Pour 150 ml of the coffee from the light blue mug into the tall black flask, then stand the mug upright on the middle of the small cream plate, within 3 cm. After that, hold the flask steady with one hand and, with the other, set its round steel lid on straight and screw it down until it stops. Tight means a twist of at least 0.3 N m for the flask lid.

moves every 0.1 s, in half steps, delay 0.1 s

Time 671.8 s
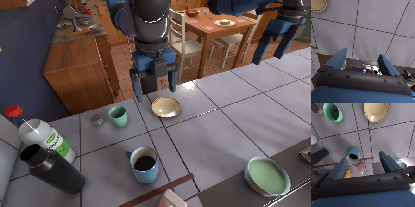C544 R499571333500600500593500537094e471536404 L599569372500600500593500537094e572536443

hold
R499502499499500499500
R497504497494498497500
R491516489489498495500
R483530478483496492500 L499498501
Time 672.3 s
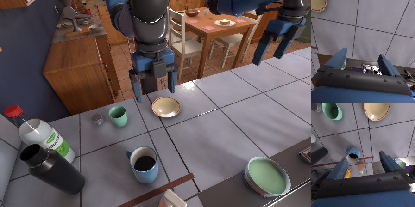C544 R498573332502600496593500537094e470539405 L599570372500600500593500537094e572536443

R474544467474494489500
R465556458471494486500
R462562455470494485500
R461562454467494485500
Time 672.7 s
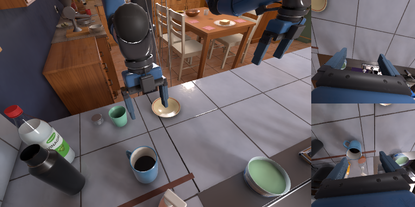C544 R492585323512596476591499542094e462548411 L599569372500600500593500537094e572536443

R462560455467494485500
R465558458467494485500
R471548464469494486500
R477536472471494486500
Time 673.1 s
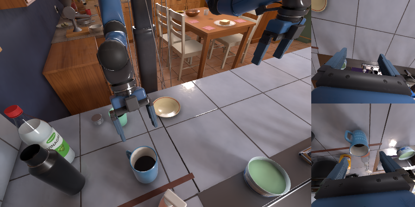C544 R484597314524586456589499546094e455555418 L599569372500600500593500537094e572536443

R486522480479496490500
R494510492486498495500
R500502497491500497500
R500498500
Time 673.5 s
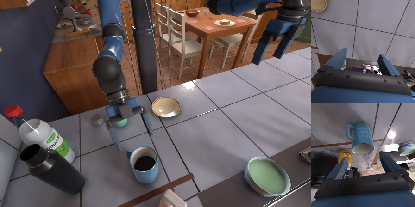C544 R482600311529579447588500548094e452558421 L599569372500600500593500537094e572536443

hold
hold
hold
R500506500 L500504500
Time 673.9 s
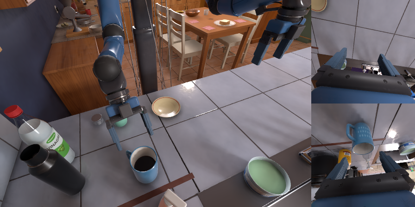C544 R482600311529579446588500548094e452558421 L599569372500600500593500537094e572536443

R500518500e499518499 L500518500e500518500
R500534500e499536499 L501536501e500538500
R500546500e500544500 L501546501e499546501
R500550500e500542500 L500548500e499544501
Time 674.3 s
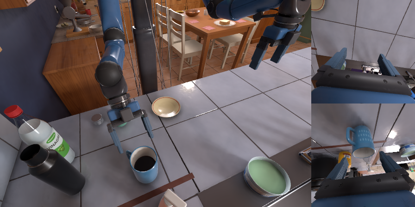C544 R482607311529579446588500548094e452564421 L599576372500600500593500537094e572542443

R500546500e500540500 L500546500e499542501
R500536500e500540500 L499536501e500540500
R500518500e499534499 L499518501e500530497
hold
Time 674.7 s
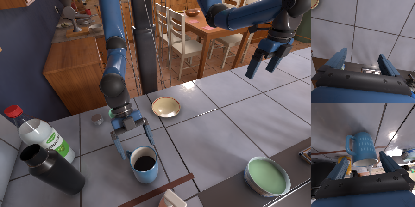C544 R482615311529579446588500548094e452573421 L599585372500600500593500537094e572551443

hold
hold
hold
hold
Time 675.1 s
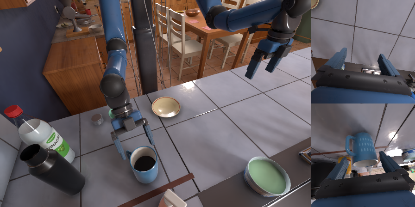C544 R482615311529579446588500548094e452573421 L599584372500600500593500537094e572551443

R503506497
R506514491501498499500
R510522484
R512530479
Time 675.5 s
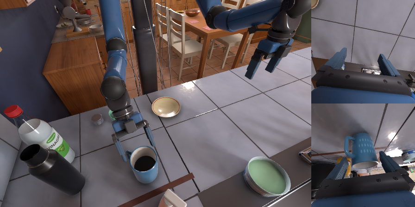C544 R484618309530579447587499549094e453571419 L599584372500600500593500537094e572551443

R515534479
R514530480
R511524483
R508520486
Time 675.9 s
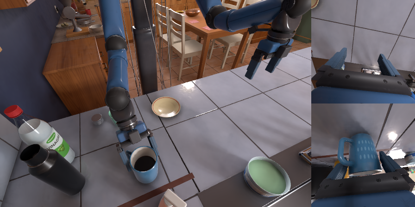C544 R487625304530579447587499549094e455566413 L599584372500600500593500537094e572551443

R505516489
R504512493
R503506497
hold
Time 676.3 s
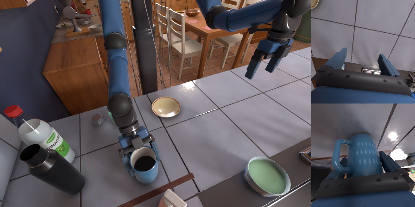C544 R488628302530579447587499549094e456563410 L599584372500600500593500537094e572551443

hold
R499498501500500500482
hold
hold
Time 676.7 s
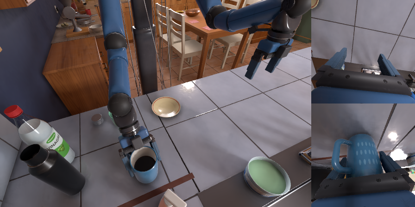C544 R488628302530579447587499549094e456563410 L599584372500600500593500537094e572551443

R500500500
R500498500
R500486500
R500472500499502501500
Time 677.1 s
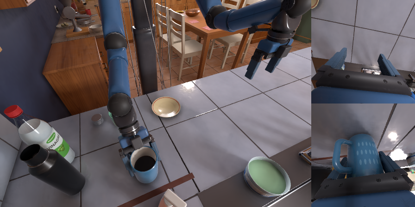C544 R487627303530580447587499549091e455564411 L599584372500600500593500537094e572551443

R496454499497510500500
R490444502499520499500
R479444502499530499500
R469446501499534499500
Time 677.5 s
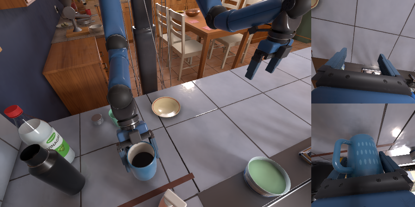C544 R485617302522579443593500536091e456567414 L599584372500600500593500537094e572551443

R462454499500536500500
R458456498500536500500
R455462498500536500500
R452464498500538500500
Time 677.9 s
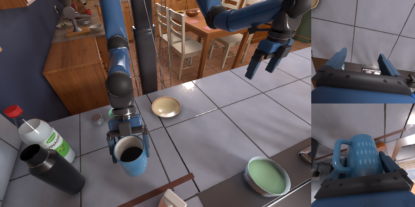C544 R476608302506579440600500509091e456568416 L599584372500600500593500537094e572551443

R452462498499538499500
R453462497499536499500
R456464497500534494500
R460466495501534490500
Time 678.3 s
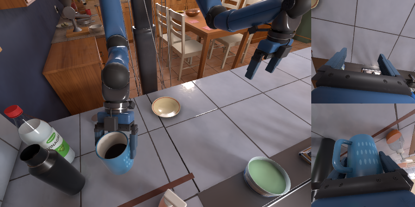C544 R466601301491580440598497481091e456567414 L599584372500600500593500537094e572551443

R463468495501532484500
R467470493500532483500
R469468492500530483500
R470468491498530482500
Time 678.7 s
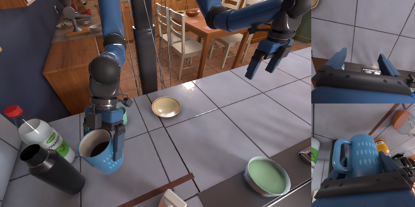C544 R458595299487582444590486458091e454563410 L599584372500600500593500537094e572551443

R473466488497530480500
R474468486495528479500
R474466483494528477500
R473466482493528479500
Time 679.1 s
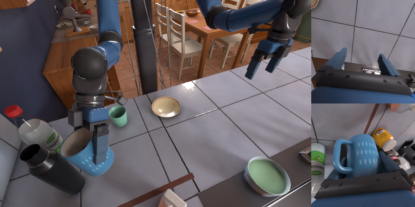C544 R452589296487582444575471440091e451559406 L599584372500600500593500537094e572551443

R476464479493528479500
R476464479491526478500
R477458475487520476500
R475452468485512472500
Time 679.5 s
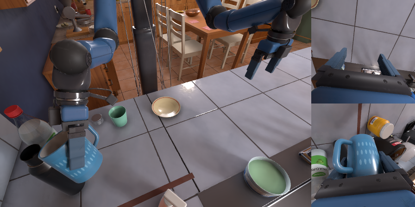C544 R447582290491580441556455430091e448556402 L599584372500600500593500537094e572551443

R477450464482506469500
R477452464482502469500
R476470479484500473500
R476484493484500476500
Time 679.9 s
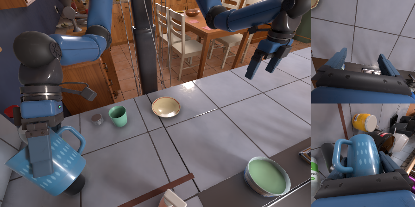C544 R442573283506573432541436435091e441552400 L599584372500600500593500537094e572551443

R482498505490500482500
R489498506494500489500
R494498506496500496500
hold
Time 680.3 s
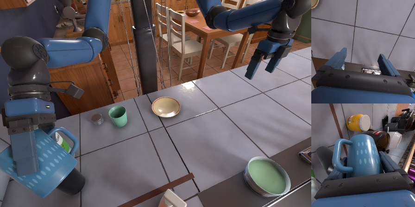C544 R439574283513568428535429439091e438555402 L599584372500600500593500537094e572551443

R500496503499500499500
R501496501
hold
hold
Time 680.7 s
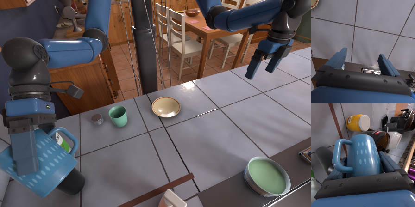C544 R439574283513568428534429439091e438555402 L599584372500600500593500537094e572551443

hold
hold
hold
hold
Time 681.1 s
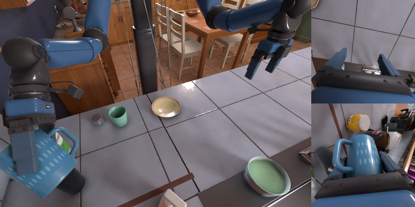C544 R439574283513568428534429439091e438555402 L599584372500600500593500537094e572551443

hold
hold
hold
hold
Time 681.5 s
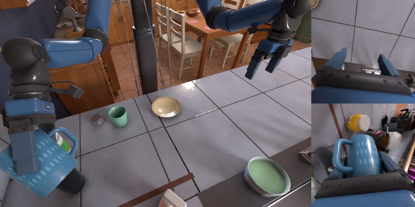C544 R439574283513568428534429439091e438555402 L599584372500600500593500537094e572551443

hold
hold
R500490503496500493500
R503486503491500483500
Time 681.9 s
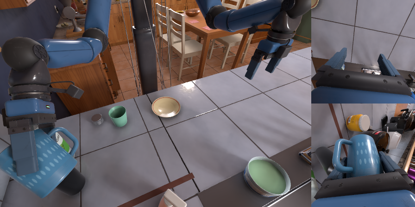C544 R439573283515567427533427440091e437556403 L599584372500600500593500537094e572551443

R501484504488500478500
R501486504488500478500
R499486504490500482500
R499490504491500486500
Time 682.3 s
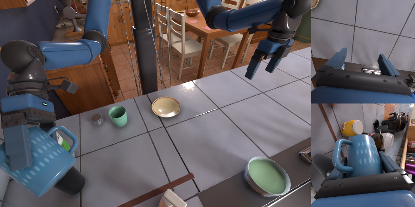C544 R439571283524558422521419446091e435559405 L599584372500600500593500537094e572551443

R500492503493500490500
R500492503494500492500
R499490501494500492500
R497492503494500492500
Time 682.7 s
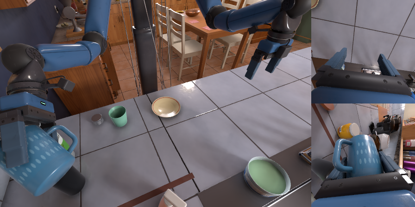C544 R439570283528553420515415449091e434560407 L599584372500600500593500537094e572551443

R499494504494500492500
R499492504496500493500
R500492503496500493500
R500492503494500492500
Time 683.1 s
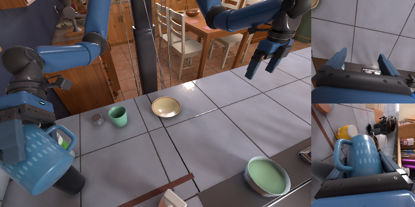C544 R439569283531549418510413452091e433561408 L599584372500600500593500537094e572551443

R499494504494500492500
R497492503494500492500
R497492503496500490500
R499492504496500490500
